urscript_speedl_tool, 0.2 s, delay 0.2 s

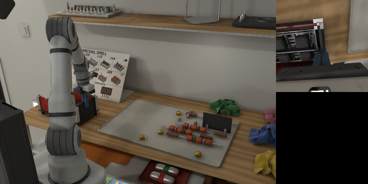R -298 681 1344, 0 100 0, 84 0 -54, 3. Base. Camera 1638, -1 42 91, 100 3 0

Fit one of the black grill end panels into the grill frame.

speedl(in_tool([0.001, 0.003, -0.007, 0.00, 0.00, 0.00]), a=5)
rq_move(255)
set_base([0.000, 0.000, 0.00])
